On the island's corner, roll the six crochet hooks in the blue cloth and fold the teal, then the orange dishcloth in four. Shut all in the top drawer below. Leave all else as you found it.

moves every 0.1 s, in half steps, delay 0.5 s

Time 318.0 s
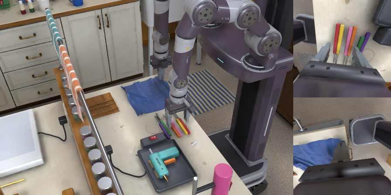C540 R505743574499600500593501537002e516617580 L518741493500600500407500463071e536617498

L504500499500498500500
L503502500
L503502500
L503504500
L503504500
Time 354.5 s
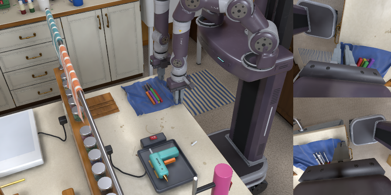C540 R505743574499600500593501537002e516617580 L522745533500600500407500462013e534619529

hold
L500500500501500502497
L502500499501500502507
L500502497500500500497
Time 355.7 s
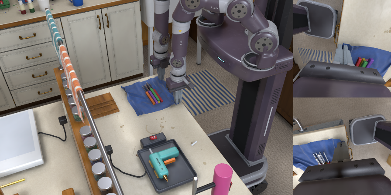C540 R505743574499600500593501537002e516617580 L521745532501600500407501462005e534620529

L499500498
hold
L502502499
hold
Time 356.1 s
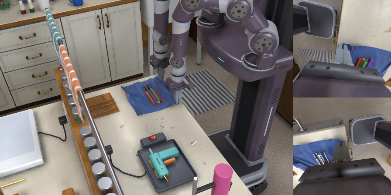C540 R505743574499600500593501537002e516617580 L521745532500600500407500463004e534619529

L503502500500500500504
hold
L502500499
hold
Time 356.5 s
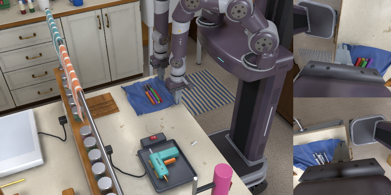C540 R505743574499600500593501537002e516617580 L521745532500600500407500463002e534620529

hold
R500492500 L502492499
R500488500 L499484498
R497484500 L496478498
R493482498 L495476497
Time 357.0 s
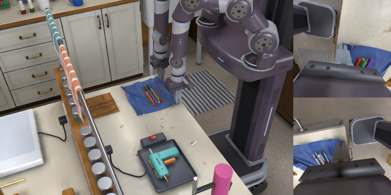C540 R505743574499600500593501537002e516617580 L521745532500600500407500463002e534620529

R492482496500500497500 L495478497
R491482495 L492478496
R488478494 L488476494
R484476493 L484474493
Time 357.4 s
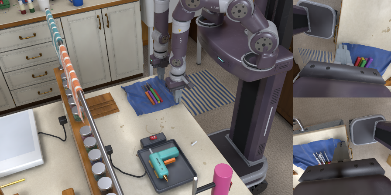C540 R505742574499600500593501537002e516615580 L520743532500600500407500463002e535617528

R478476492 L480474491
R474478490 L476478489
R473480488500500497500 L472482487502498499500
R472484487503500495500 L472486487502500496500
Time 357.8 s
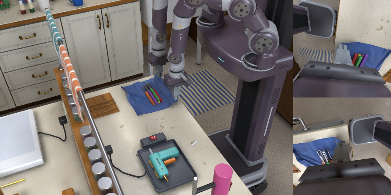C540 R502738574500600500593500537002e516612581 L518738531500600500407500463002e537613527

R469488487503500495500 L470490485501500494500
R469492487503500495500 L469492487501500494500
R470498488502500493500 L469500487502500493500
R470504488504500492500 L469504487504500492500
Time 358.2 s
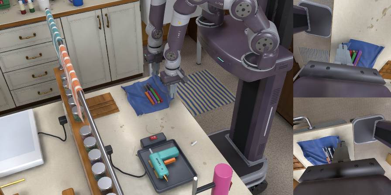C540 R497733572500600500593500537002e517610581 L513733529500600500407501463002e538611524

R472510487504500492500 L472510487504500492500
R474512487504500492500 L474512487503500495500
R477514490502500493500 L478514489502500493500
R479516493502500493500 L480516491504500492500
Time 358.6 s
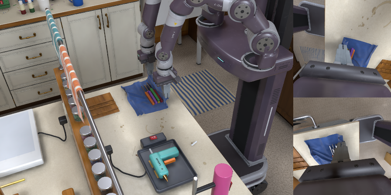C540 R490731569505600502593494537002e513611580 L506731526505600502407505462002e535613521

R484516493504500492500 L484518493504500492500
R488516494504500492500 L488518494504500492500
R491516495502500493500 L491514495502500493500
R492514496502500496500 L493512495502498496500
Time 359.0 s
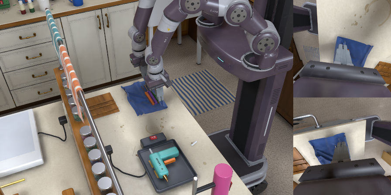C540 R484733566512599505592487537002e508617578 L500734524511599505408512463002e530619518

R493510498500500497500 L495510497502500496500
R496508498500500497500 L495510497
R497508500502500496500 L497508497502500496500
R499506498502500496500 L502508499
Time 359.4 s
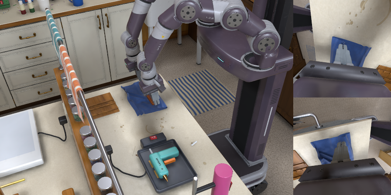C540 R480737565518598507591481537002e504624576 L496738522518598507409519463002e527626516

R500502500
R503500500
hold
hold
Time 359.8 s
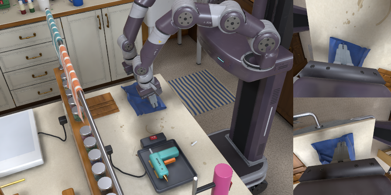C540 R478740564520598508590478536002e502626576 L495740521520598508409522464002e525629516

R500502500503500500500 L499500498500500497500
R497504500503500500510 L496502498500500497510
R497502500502500499506 L497504497500500497506
hold
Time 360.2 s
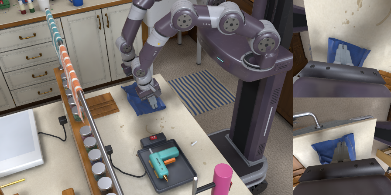C540 R478741564522597508590476536002e501628575 L494741521521597509410523463002e525630515

R502498499500500500504 L500498500500500500504
hold
hold
R503498500500500500505 L502498499500500500506
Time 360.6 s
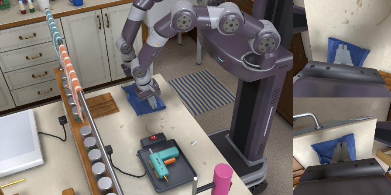C540 R478742564522597510590476536008e501629575 L494742521523597509410525463010e524632515

hold
R500498500
R499492498498500504500 L500492500498500504500
R499486498498500507500 L499486498498500507500
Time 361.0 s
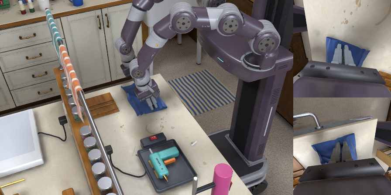C540 R477742564523597510590475536010e501630575 L494742521524597509410525463009e524632515

R499478498496500508500 L499478498496500508500
R499474498498498507503 L497474497496500508500
R495474497498500507500 L496476498498500507500
R492480496496500508500 L492482496498500507500
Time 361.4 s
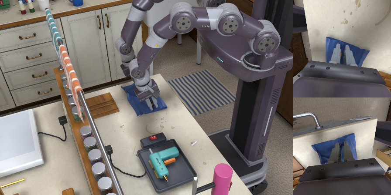C540 R477741564523597510590475536015e501629575 L493742521523597509410525463015e524632515

R485490494496500508500 L488490494496500508500
R478496492498500510500 L478496492496500508500
R471500490498500510500 L470500488496500511500
R463500486496500511500 L463500486496500511500
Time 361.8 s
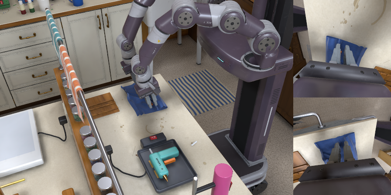C540 R476737563517598508591481537018e503624576 L492737520517598507409519463015e526626515

R460500486496500511500 L462500487496500511500
R460500486496500511500 L462502487496500511500
R466502489496500511500 L467502488496500511500
R474502493496500508500 L477502490496500508500
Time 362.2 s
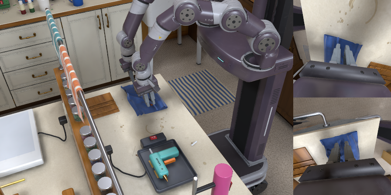C540 R472735562511599505592488537018e504623576 L488736519512599504408513462015e526626515

R483506495497500505500 L485506494497500505500
R490510498 L493512495
R496518498 L497518497
R499522498 L500520500
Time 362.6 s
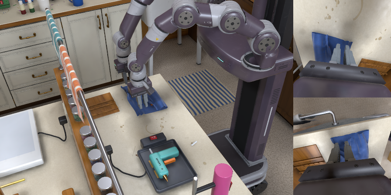C540 R463736559503600502593496537018e502626576 L480736516504600502408504462015e525628515

R500514500 L502514499
hold
L503498500
hold
